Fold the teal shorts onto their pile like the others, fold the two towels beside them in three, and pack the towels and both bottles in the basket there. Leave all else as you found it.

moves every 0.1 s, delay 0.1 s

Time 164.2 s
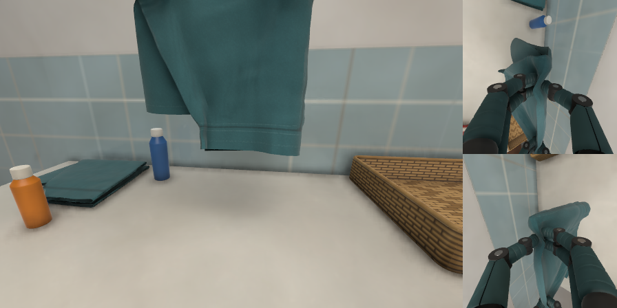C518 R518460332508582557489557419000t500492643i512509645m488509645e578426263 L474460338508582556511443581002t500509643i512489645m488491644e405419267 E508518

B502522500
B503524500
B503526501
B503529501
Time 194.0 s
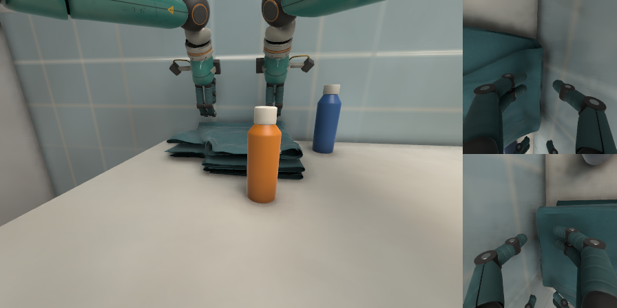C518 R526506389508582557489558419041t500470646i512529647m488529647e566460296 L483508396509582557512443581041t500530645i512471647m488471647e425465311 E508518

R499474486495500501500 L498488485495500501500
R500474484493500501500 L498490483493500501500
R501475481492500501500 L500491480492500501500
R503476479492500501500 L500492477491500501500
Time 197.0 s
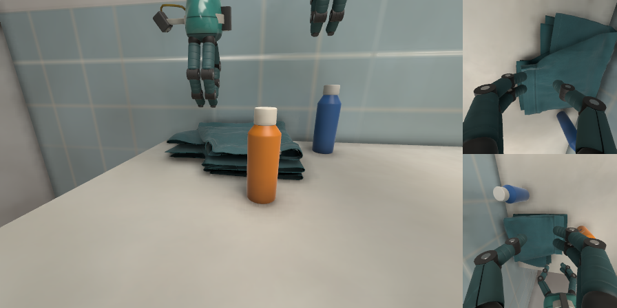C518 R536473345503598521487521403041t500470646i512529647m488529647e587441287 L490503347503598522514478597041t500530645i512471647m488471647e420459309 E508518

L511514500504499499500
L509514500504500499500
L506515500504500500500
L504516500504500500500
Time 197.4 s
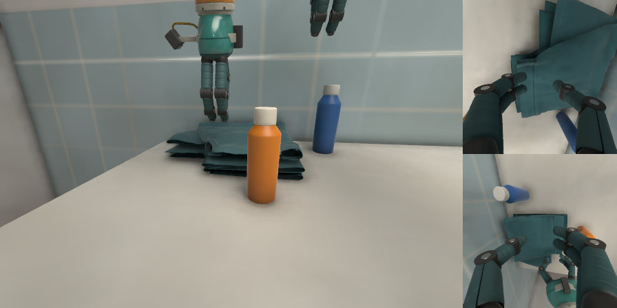C518 R536473345503598521487521403041t500470646i512529647m488529647e587441287 L493509348504596527513473595041t500530645i512471647m488471647e421461310 E508518

L503516500
L501518500502500499500
L499520500
L498520501
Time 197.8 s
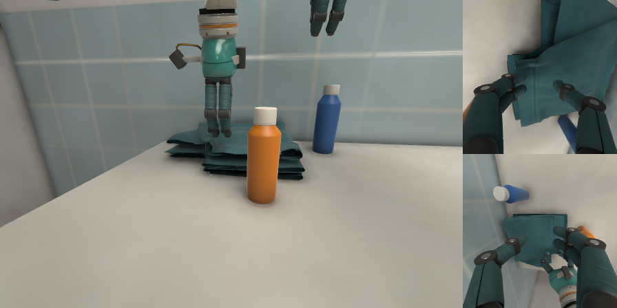C518 R536473345503598521487521403041t500470646i512529647m488529647e587441287 L494517348504595531513469594041t500530645i512471647m488471647e421466310 E508518

L497516501
L496511501
L491506501
L485503502
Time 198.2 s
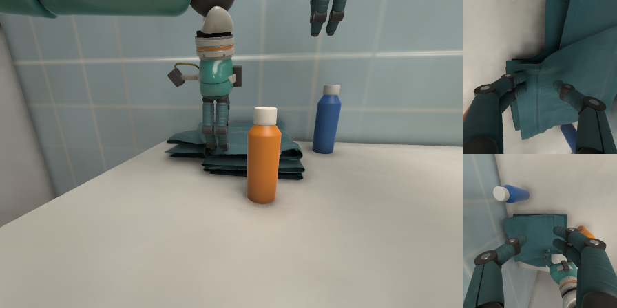C518 R536473345503598521487521403041t500470646i512529647m488529647e587441287 L492523348504595531513469594041t500530645i512471647m488471647e419469309 E508518

L481501503
L481500503
L480500503
L481501503
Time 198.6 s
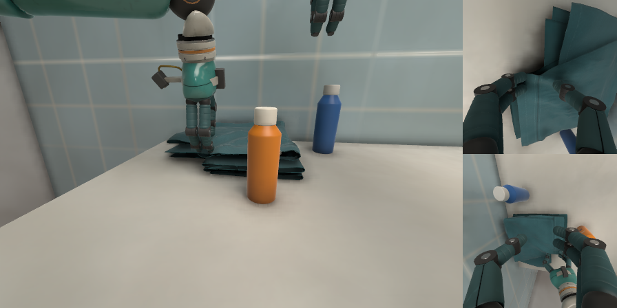C518 R536473345503598521487521403041t500470646i512529647m488529647e587441287 L485523349504595531513469594041t500530645i512471647m488471647e413469307 E508518

L485500502
L489497501
L492490501
L495484501
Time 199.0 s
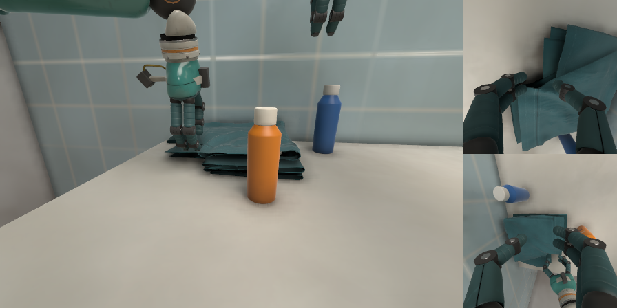C518 R536473345503598521487521403041t500470646i512529647m488529647e587441287 L478521350504595531513469594041t500530645i512471647m488471647e407468305 E508518

L497481501e498487499
L498480500
L499481500
L500482499
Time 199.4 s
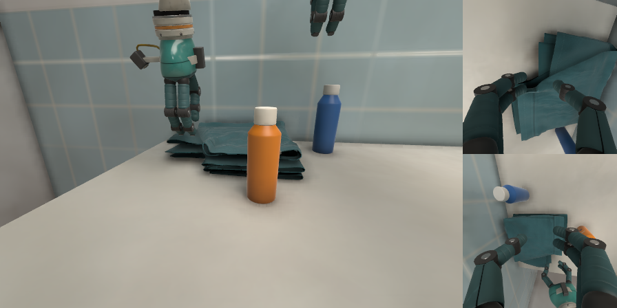C518 R536473345503598521487521403041t500470646i512529647m488529647e587441287 L477514350504595531513469594041t500530645i512471647m488471647e406464305 E508518

L500483498
L500483497
L501483497
L501483496
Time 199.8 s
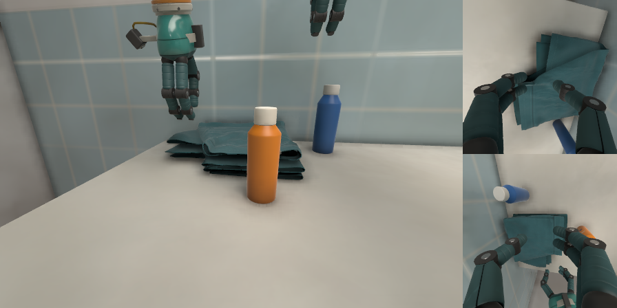C518 R536473345503598521487521403041t500470646i512529647m488529647e587441287 L478505349504595531513469594041t500530645i512471647m488471647e407459304 E508518

L501483496
L501484496
L501487496
L501490497
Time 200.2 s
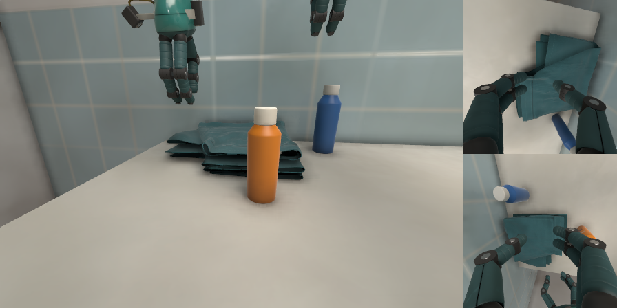C518 R536473345503598521487521403041t500470646i512529647m488529647e587441287 L478499347504595531513469594041t500530645i512471647m488471647e407457304 E508518

L501495498
hold
hold
hold
R500496500 L500497500
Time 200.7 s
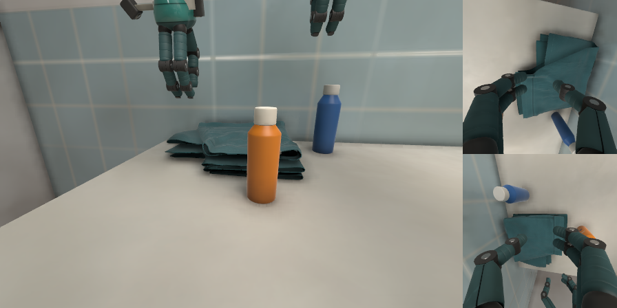C518 R536473345503598521487521403041t500470646i512529647m488529647e587441287 L478497347504595531513469594041t500530645i512471647m488471647e407456304 E508518

R500488499e497501502 L500489500e501494499
R499479498501499500500e494499502 L500479500501500500500e502489497
R499472498e493489499 L500471500e503482495
R499470498501500500500e492482496 L500470499501500500500e503478494
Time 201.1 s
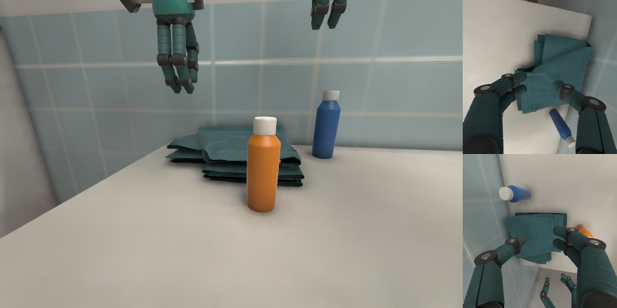C518 R536470343503597522487523403041t500470646i512529647m488529647e585445286 L478495346504595532513468594041t500530645i512471647m488471647e408457302 E508518

R500475499e492483495 L500475499e503479493
R500478499e493482493 L500478499501500500500e503478492
R500480499e493481492 L501480500e502478490
R500482500e492482491 L500482500e503480490
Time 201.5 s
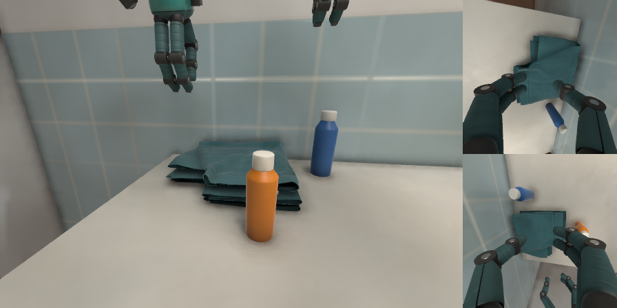C518 R535471342503597523487523404041t500470646i512529647m488529647e581448282 L478495344504594533513466593041t500530645i512471647m488471647e409459297 E508518

R500484500e490484490 L500483500e504480489
R500487501e487486489 L500487500499500500500e505481487
R501495502499500500500e484489487 L500495501498500500500e507485486
R501507503498500500500e487499493 L501505502498500500500e506495491
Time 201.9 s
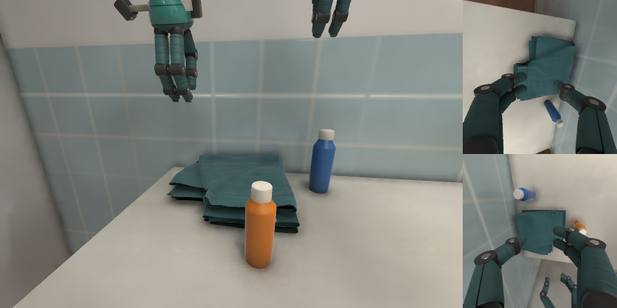C518 R535475341503597523487523404041t500470646i512529647m488529647e577453278 L478500343504594533513467594041t500530645i512471647m488471647e411463293 E508518

R500510503e494505499 L500509501e503503498
L500508501
hold
hold
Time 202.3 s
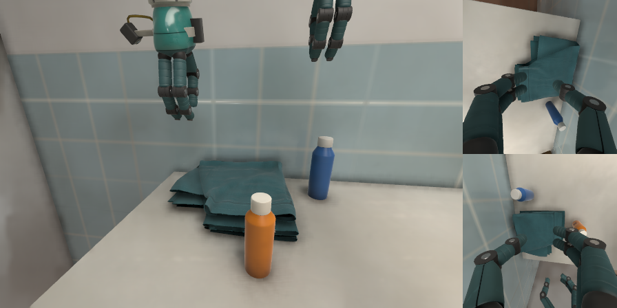C518 R535482342503598520487521403041t500470646i512529647m488529647e574457276 L478506344504595531513469594041t500530645i512471647m488471647e412466290 E508518

R502501491499500500500e509499498 L499497492498500501500
R505508484498500500500e519500495 L498498487496501501500
R509514476496500501500e529499491 L497498481494501501500
R511516468495500501500e535494486 L497497476493500501500
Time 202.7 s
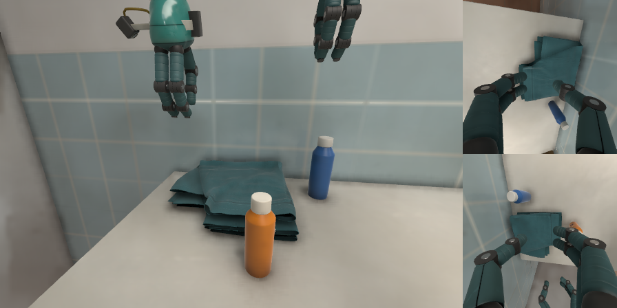C518 R537485336502598518487518403041t500470646i512529647m488529647e581456274 L477505339503597526514474596041t500530645i512471647m488471647e411464290 E508518

R512520464494501501500e535494484 L496498472492500501500
R512519464494500501500e532493483 L496497472492500501500
R511520465494500501500e529496483 L496497473491500501500
R511521466494500501500e526503485 L496499474491500502500e496492497
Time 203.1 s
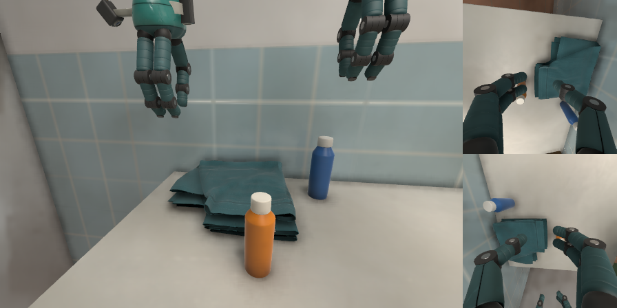C518 R542493322502599511487511402041t500470646i512529647m488529647e593454269 L476504328502599516514484598041t500530645i512471647m488471647e409464290 E508518

R511520466494500501500 L496498474492500502500e494487496
R511518466494500501500 L496497474492500501500e494490496
R509516472495500501500 L497499478493500501500e496494497
R506511481497500501500 L498499485495500501500e497494498
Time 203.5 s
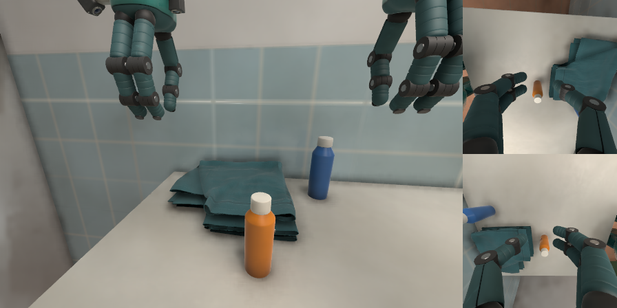C518 R547502305501600502486502401041t500470646i512529647m488529647e605458261 L474504315500600503514497599041t500530645i512471647m488471647e406460288 E508518

R503506490 L499500492
L499500498
hold
hold
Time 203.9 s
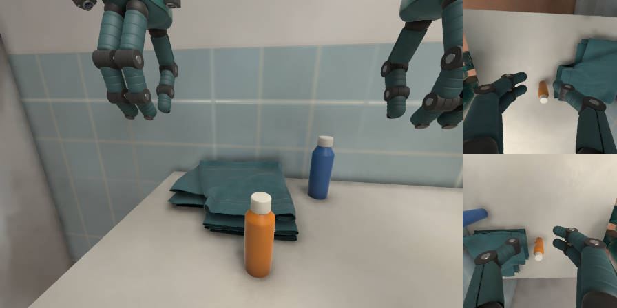C518 R548504303500600501486501401041t500470646i512529647m488529647e607459259 L474504313500600500514500599041t500530645i512471647m488471647e406459288 E508518

hold
B500499500
B500498500
B499496500
B499494500
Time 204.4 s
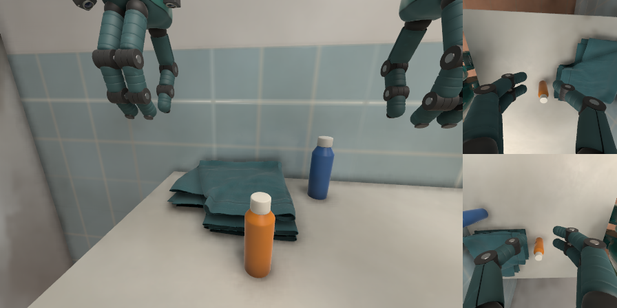C518 R548504303500600501486501401041t500470646i512529647m488529647e607459260 L474504313500600500514500599041t500530645i512471647m488471647e406459288 E508518

B499493500
B499491500
B498490500
B498488500
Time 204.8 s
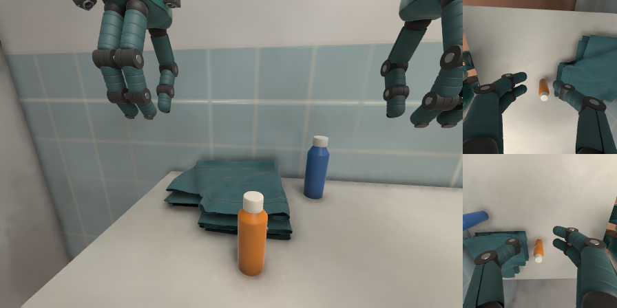C518 R548504303500600501486501401041t500470646i512529647m488529647e608459259 L474504313500600500514500599041t500530645i512471647m488471647e407459287 E508518

B498487500
B497485500
B497484499
B497482499
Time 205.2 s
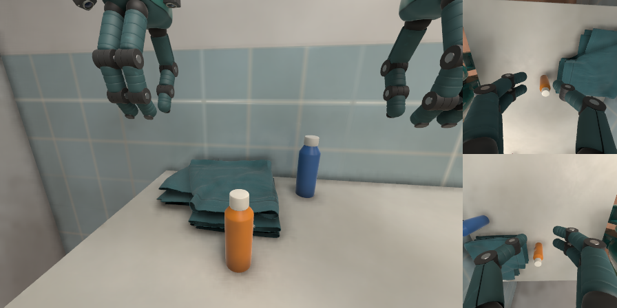C518 R548504303500600501486501401041t500470646i512529647m488529647e607458259 L474504313500600500514500599041t500530645i512471647m488471647e406459287 E508518

B497481500
B497479500
B496478500
B496477500
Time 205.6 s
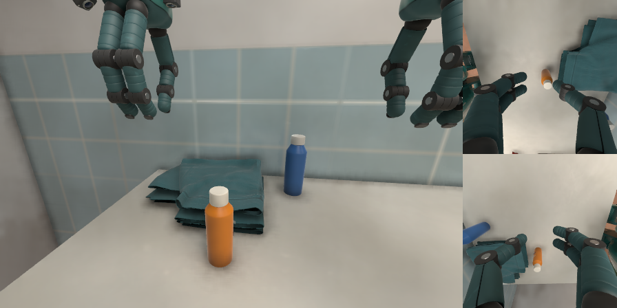C518 R548504303500600501486501401041t500470646i512529647m488529647e608458259 L474504313500600500514500599041t500530645i512471647m488471647e407459287 E508518

B496475500
B496474500
R501500500 B495473500
B495472499
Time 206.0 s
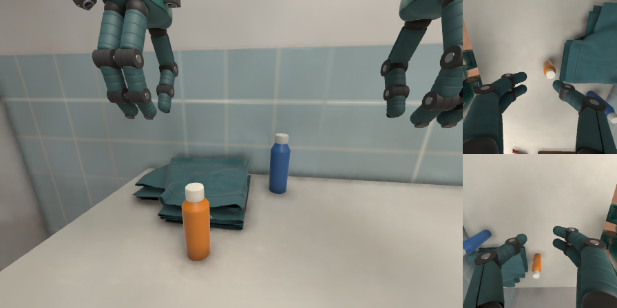C518 R548504303500600501486501401041t500470646i512529647m488529647e609458259 L474504313500600500514500599041t500530645i512471647m488471647e408459287 E508518

B495470499
B495469500
B495469500
B495468500
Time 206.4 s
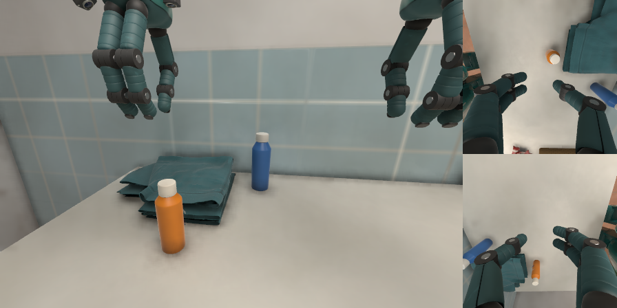C518 R548504303500600501486501401041t500470646i512529647m488529647e607458260 L474504313500600500514500599041t500530645i512471647m488471647e406459288 E508518

B494466499
B494465499
B494465500
B494464500
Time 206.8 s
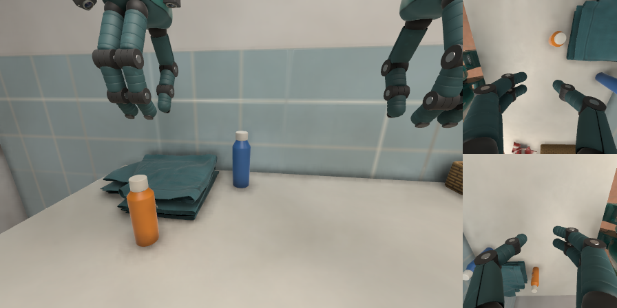C518 R548504303500600501486501401041t500470646i512529647m488529647e607458260 L474504313500600500514500599041t500530645i512471647m488471647e406459288 E508518

B494463500
B494463500
B493462499
B493461499
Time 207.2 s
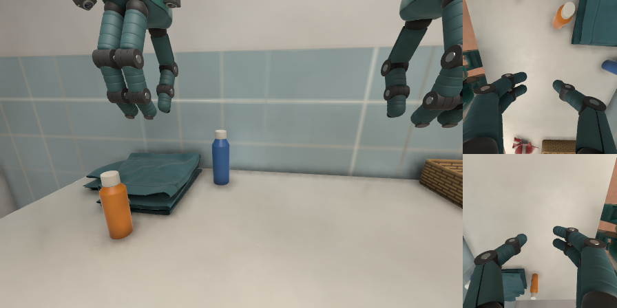C518 R548504303500600501486501401041t500470646i512529647m488529647e609458259 L474504313500600500514500599041t500530645i512471647m488471647e408459287 E508518

B494461500
B494460500
B493460499
B493460499
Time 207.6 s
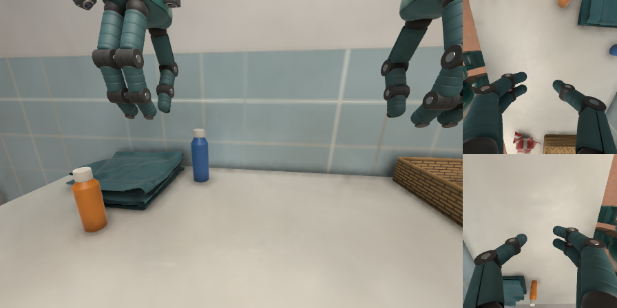C518 R548504303500600501486501401041t500470646i512529647m488529647e609458259 L474504313500600500514500599041t500530645i512471647m488471647e408459287 E508518

B493460500
B493459500
B493459500
B493459499
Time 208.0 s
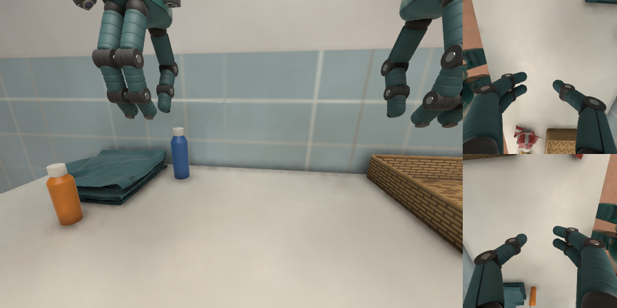C518 R548504303500600501486501401041t500470646i512529647m488529647e609458259 L474504313500600500514500599041t500530645i512471647m488471647e408459287 E508518

B493459499
B493459500
B494459500
B494460500
